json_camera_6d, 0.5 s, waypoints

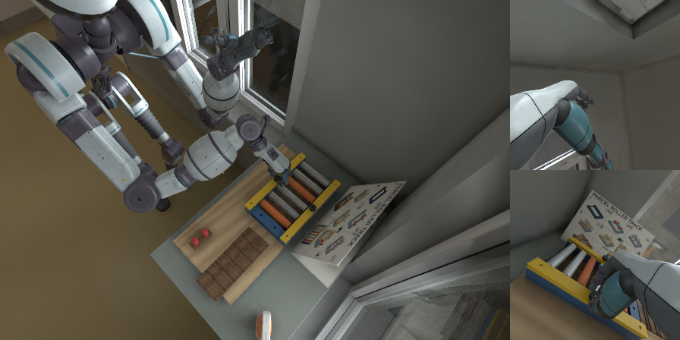R 90 22 1189, 6 54 84, 74 54 -40, 19, tips 19 38 153, 32 76 155, 5 80 155. L -53 -336 747, -25 19 -95, -96 9 27, 119, tips 21 14 152, 30 -130 154, 6 -130 154. Base. Camera 1937, 2 -49 -87
{"right": {"position": [0.090, 0.022, 1.189], "rotation": [0.675, -0.638, 0.370, 0.736, 0.544, -0.403], "gripper": 0.019, "thumb": [0.019, 0.038, 0.153], "index": [0.032, 0.076, 0.155], "middle": [0.005, 0.080, 0.155]}, "left": {"position": [-0.053, -0.336, 0.747], "rotation": [-0.138, -0.978, -0.158, -0.959, 0.092, 0.269], "gripper": 0.119, "thumb": [0.021, 0.014, 0.152], "index": [0.030, -0.130, 0.154], "middle": [0.006, -0.130, 0.154]}, "base": [0.000, 0.000, 0.000]}

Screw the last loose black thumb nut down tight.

{"right": {"position": [0.110, 0.026, 1.154], "rotation": [0.608, -0.688, 0.395, 0.791, 0.486, -0.371], "gripper": 0.034, "thumb": [0.021, 0.031, 0.153], "index": [0.030, 0.085, 0.155], "middle": [0.005, 0.085, 0.155]}, "left": {"position": [-0.053, -0.336, 0.747], "rotation": [-0.138, -0.978, -0.158, -0.959, 0.092, 0.270], "gripper": 0.119, "thumb": [0.021, 0.013, 0.152], "index": [0.030, -0.130, 0.154], "middle": [0.006, -0.130, 0.154]}, "base": [0.000, 0.000, 0.000]}
